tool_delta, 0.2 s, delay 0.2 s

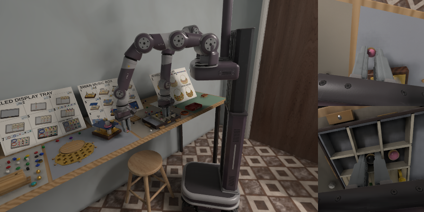R 15 473 1022, -1 100 0, -78 -1 -63, 17. L -220 446 820, 1 100 1, -78 1 -63, 16. Base. Camera 497, -3 36 93, 100 7 0

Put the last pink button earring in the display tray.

R501499501500500500515 L500500500500500500493 B500500500
